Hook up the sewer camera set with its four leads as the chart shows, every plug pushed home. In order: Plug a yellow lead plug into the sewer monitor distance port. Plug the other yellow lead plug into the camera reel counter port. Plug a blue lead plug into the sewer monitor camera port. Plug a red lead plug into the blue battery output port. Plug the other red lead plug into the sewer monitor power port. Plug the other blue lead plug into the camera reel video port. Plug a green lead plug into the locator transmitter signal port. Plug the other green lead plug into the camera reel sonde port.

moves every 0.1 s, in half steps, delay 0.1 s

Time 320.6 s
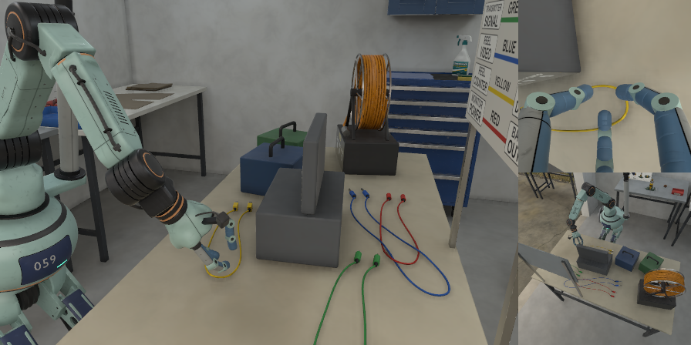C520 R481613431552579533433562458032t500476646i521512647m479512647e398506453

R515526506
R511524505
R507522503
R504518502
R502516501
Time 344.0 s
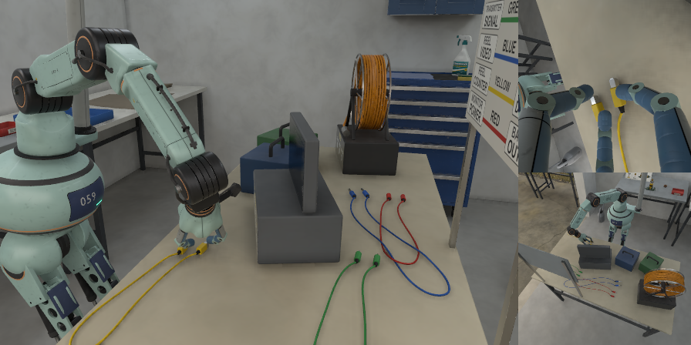C520 R465615455487578562517563424032t500476646i521512647m479512647e422517467

R500526500
R500524500
R500516500
R500508500
R500504500
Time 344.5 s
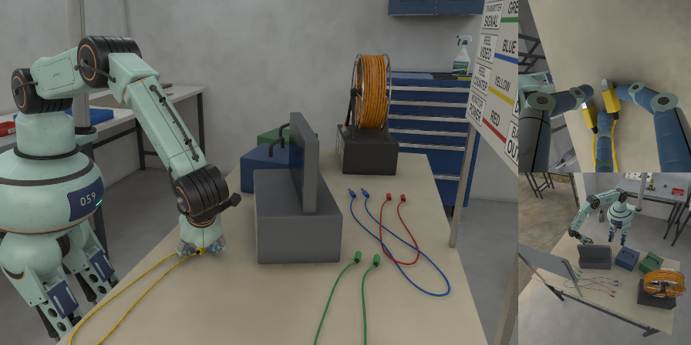C520 R465620456487578562517563424031t500476646i520511647m479511646e423521466

hold
Rt500505500i495499500m504499500
hold
Rt500505500i495499500
Rt500505500i496498500m504499500
Rt500505500i496498500
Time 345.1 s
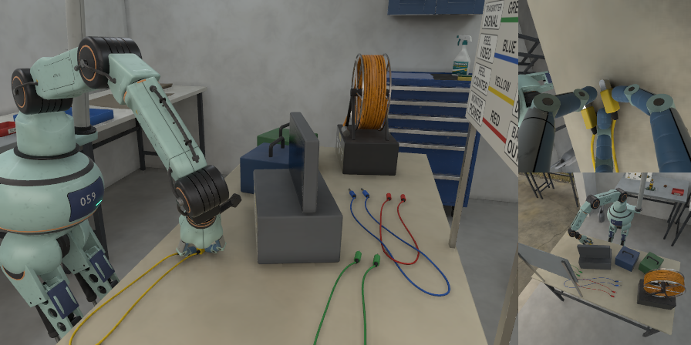C520 R465621456487578562517563424021t500482647i516509646m483509646e423521466

Rt500505500i496498500m504499500
Rt500505500i498499500m501500500
Rt500505500i500501500m499501500
Rt500502499i495498498m503499499
Rt500504497i492496496m507496497
R500500500i492495496
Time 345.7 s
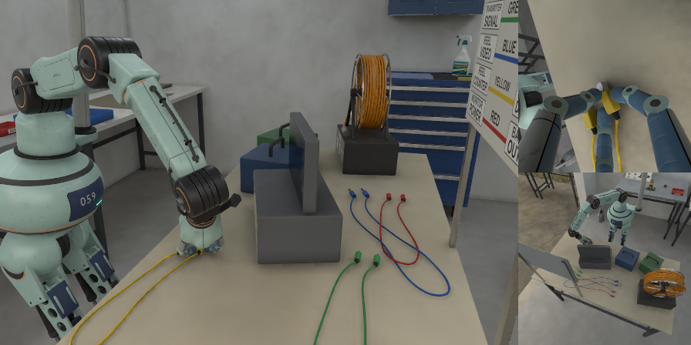C520 R465621456487578562517563424015t500488647i514508647m484509646e423521466

R500494500t500504498i492496496m507497497
R500486500m506499498
R500476500
R500466500m506499498
R501454498t500501500
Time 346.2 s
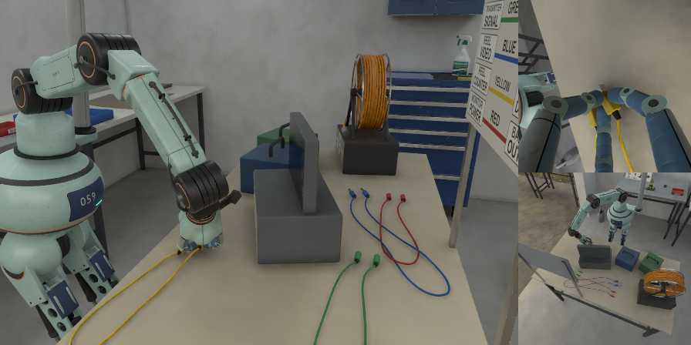C520 R465618456487578562517563424010t500490645i512506646m486507646e423519467

R500460500i492498497
R500480500
R500496500
Rm507499498
hold
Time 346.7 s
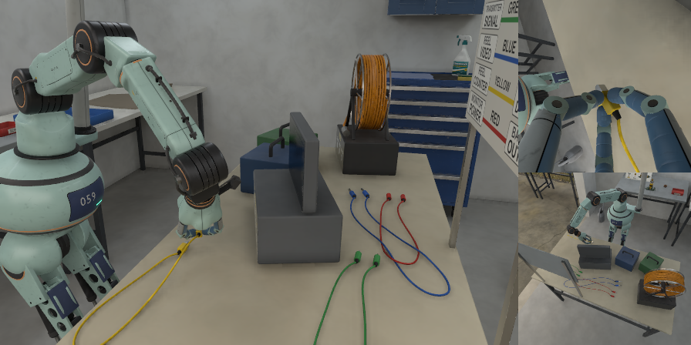C520 R465610456487578562517563424009t500490645i512506646m486507646e422514468

R501484503498502499500t500504498i488496494m511497495
R504458506496504498500t500507496i484494491m515494492
R513448516492510494500t500507496i483494491
R523462527485518489500m515494492
R528478536480524485500t500501500i487497494m511497495
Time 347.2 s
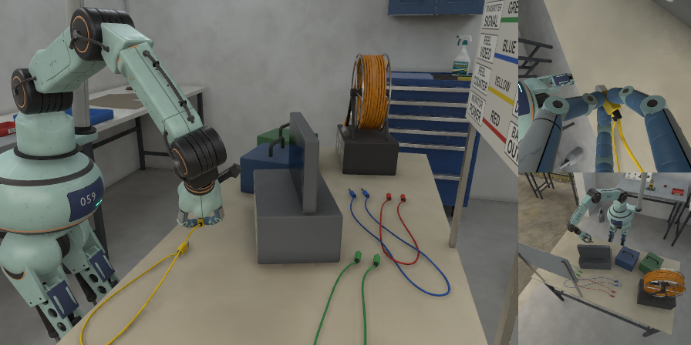C520 R467603457491580559515560421007t500493644i512505646m487507646e420505471

R531488539478526484500i487497493m512497494
R530492541477526483500t500503499i485496492m514496493
R529494539477526483500t500505498i483495491m515495492
R527496538474526485500t500505497i483495490
R527498540473524486500i482495490m516495491
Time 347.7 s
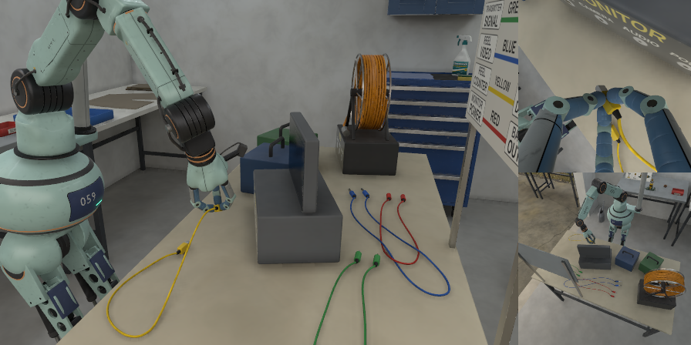C520 R476600467516590541502541409007t500493644i511505646m487507646e415486483

R522498540472524488500
R518500538472524488500t500503498
R516502539472522488500t500502499i484497492m514496493
R510506539472522490500t500503499i482496491m516495492
R507508540471522487500t500502499i483496491m515496493
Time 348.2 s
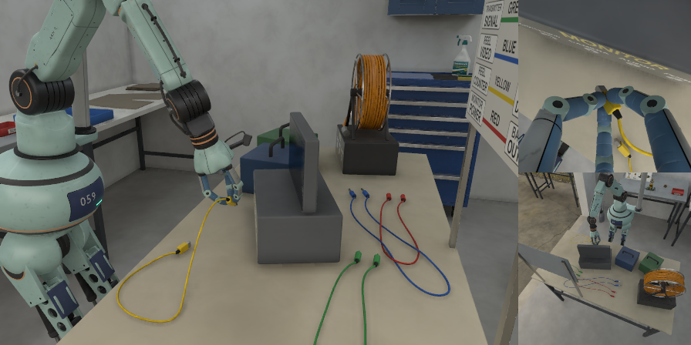C520 R482601477533594512484517403006t500493644i511505646m488507645e412475498

R507512540471522486500t500503499i481496490m516495492
R501518539471522486500i481495489
R501522539473520482500m516495491
R498524540474518478500t501502499i482496490m516496492
R497528542475516476500t501503499i481496490m517495491
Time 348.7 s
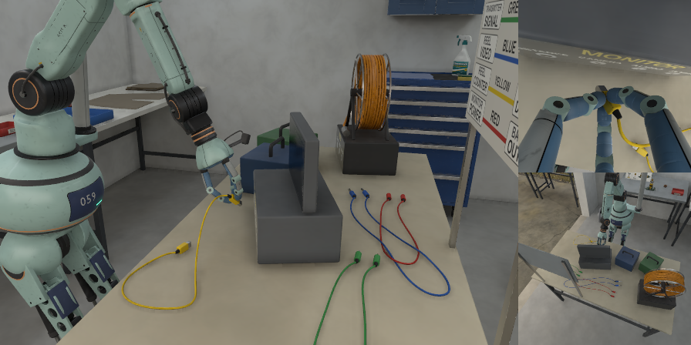C520 R483604487544587479465495406006t500493644i511505646m488507645e415473511

R494530541476516475500
R492528538477516473500t501502499i481497490
R491524537478514471500t501502499
R491518535478512469500t501502499
R492512534478508469500t501502499
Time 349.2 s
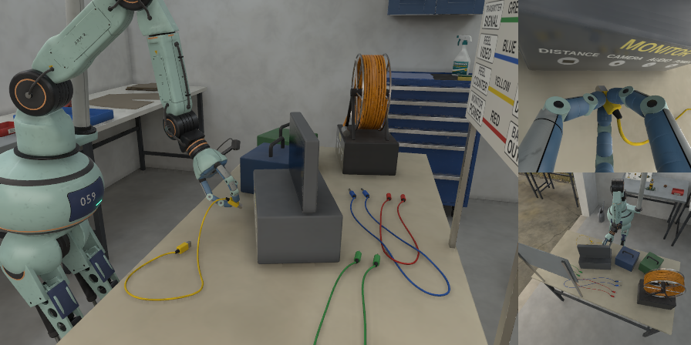C520 R481611497558567455449487415007t500493645i511505646m488507645e427484523

R496508529478506469500t501502499
R502508525479506467500t501502499
R509508524479506467500t501501499m516496491
R515510522479504467500t501501499
R516514520479504467500t501501499
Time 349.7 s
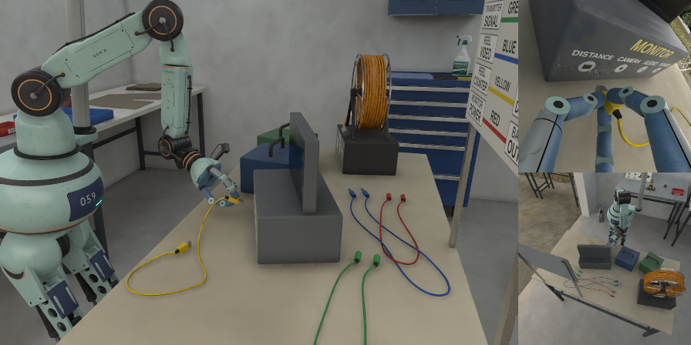C520 R481613504571538440440488421007t500493644i511505646m488507645e438502538

R511514515483502473500t501501500m516496492
R503508508490500487500t501501500
Rt501499501i486499493m512498495
hold
Ri485498492
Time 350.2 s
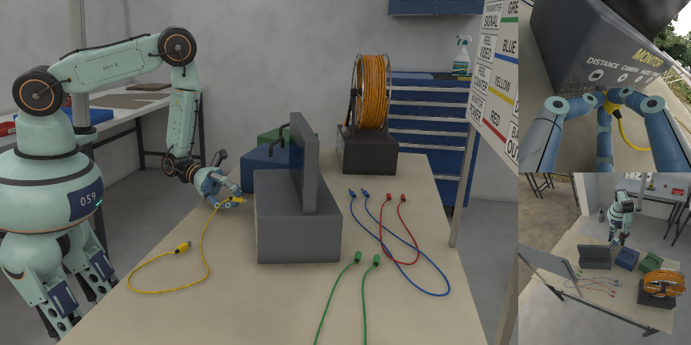C520 R484614508575517436437490423007t500492645i511505646m488507645e443517545

Ri484497491
R501500498501500498500
R503498499505498493500
R505498498509494489500
R506498496510492487500m513497494
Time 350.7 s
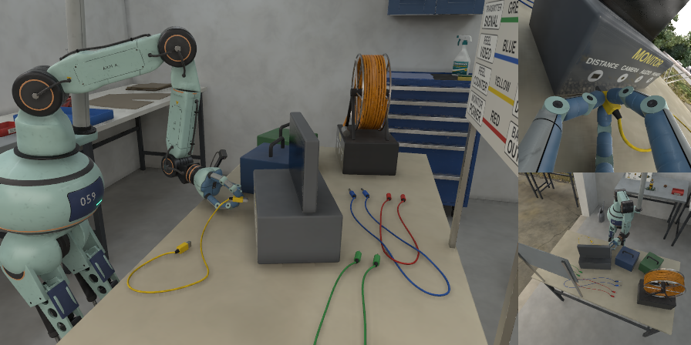C520 R484614508576517437437493423007t500492645i511505646m487507645e443517544

R508498497510494487500
R509498499507496490500
R509500499
hold
R502500501
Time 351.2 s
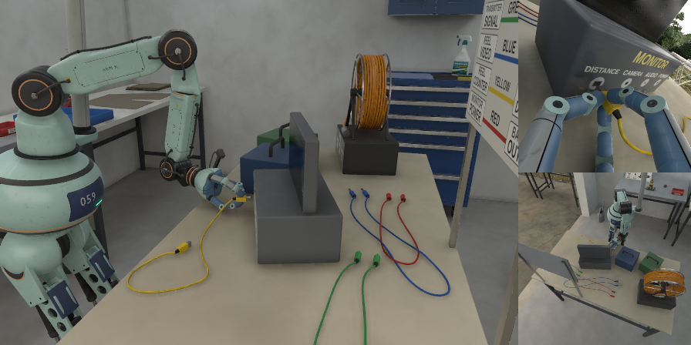C520 R486614507580513442441504420007t500492645i511505646m487507645e444519541

hold
hold
R503500499499498502500
R507500499
R509500499499498502500
R506500501
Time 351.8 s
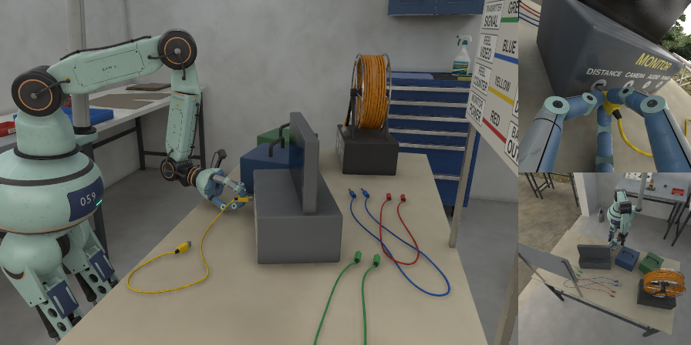C520 R487614507581514442441503419007t500492645i511505646m487507645e444518541

R506500501
R507500499i484498492
R506500501t501500500
R506498502t501500500
Rt501501499i483497491m515496492
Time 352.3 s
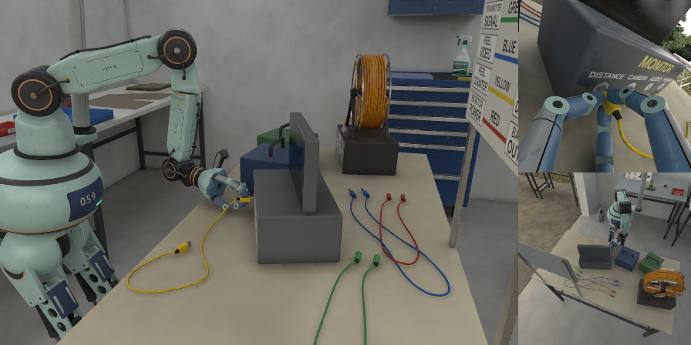C520 R489614507581514443442502419008t500491645i511506646m487507645e444518540

Rt501503498i481496489m517495491
Rt501503498
Rt501502499i482496491
Rt501505498i477494486m521493488
R506500501t501513493i469488477m530488479
R509500499498500499500t501516490i465486471m533485474
R511502500t501514491m533485474
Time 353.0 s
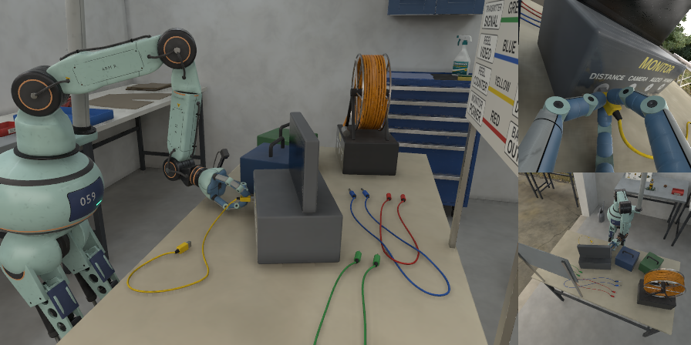C520 R489614507581514442442502419005t500494644i511506646m488507645e444518540

R513502501497500501500t501513492m533485474
R513502499497500501500t501512492i465486470
R513502499498500499500t501512493i465486472
R516502498498498499500t501511493i466487472
R518502499498498499500t501511493
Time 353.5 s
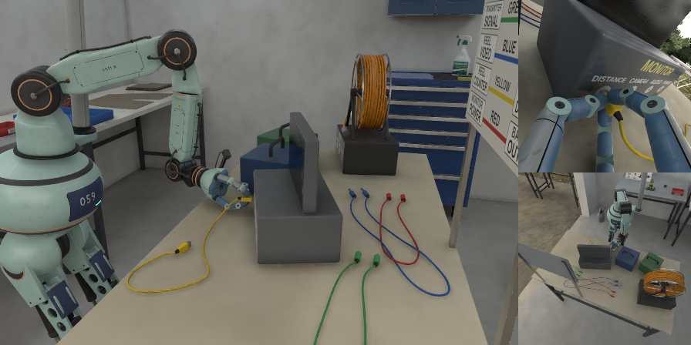C520 R490614507580513441441501419004t500496643i510506645m488507645e445519541

Rt501511493m533486474
Rt501510494m533486475
Rt501510494
Rt501510494
Rt501509495
R517502496497498501500t501509495i465487472
R519502497t501509495
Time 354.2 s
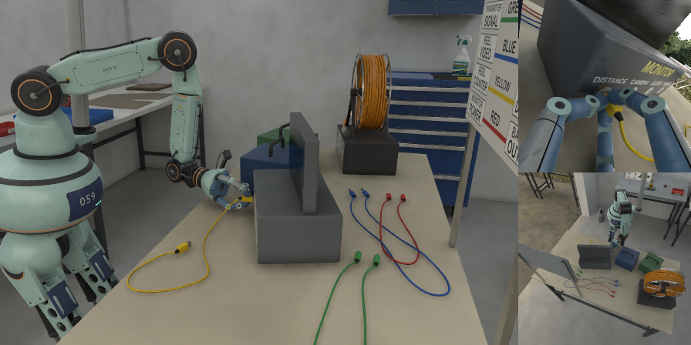C520 R491614507580511441441500419004t500496643i510506645m488508645e445520541

Rt500517488i470482475m530482477
hold
hold
R513502495500500500500t500514490m530485477
R510504496t500514490
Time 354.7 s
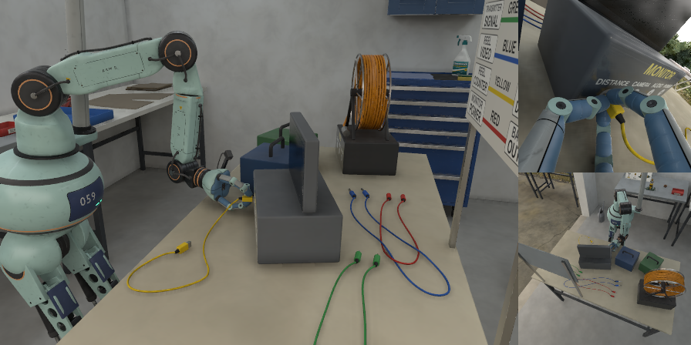C520 R492614508580511442442498419002t500498641i510505645m488505644e445520541

hold
hold
R513502495503500499500
R516502494506500501500
R518502493508500501500
R518502493508498501500
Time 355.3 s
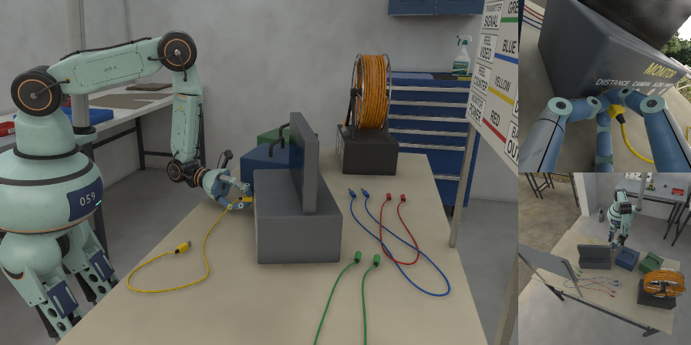C520 R492614508580512442441500419001t500499641i510504645m488506644e445520541

hold
hold
R518504493496500500500
R521504492491500501500
R521504492494500499500
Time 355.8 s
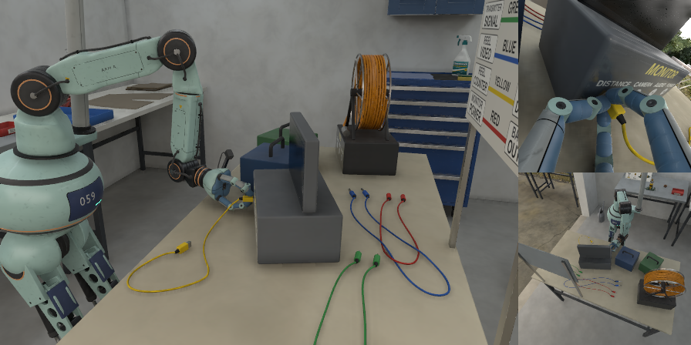C520 R492614508581512442442500419001t500499640i511504645m488506644e445519540

hold
R518504493
hold
hold
R519504491506500501500
R517502490510500502500
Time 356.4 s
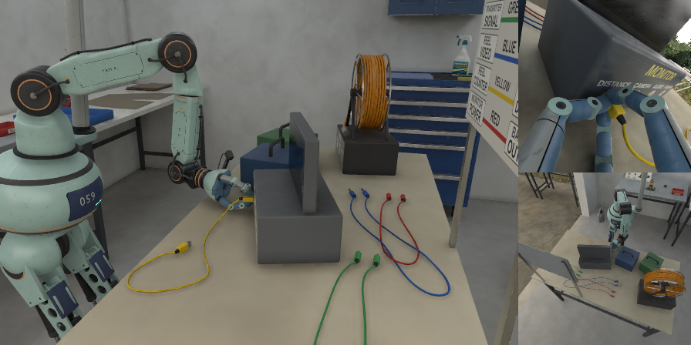C520 R492614508581510442442499419001t500499640i510504645m488505644e445521540

R517502492510500502500
hold
hold
R519504491496500500500
R519504491491500501500
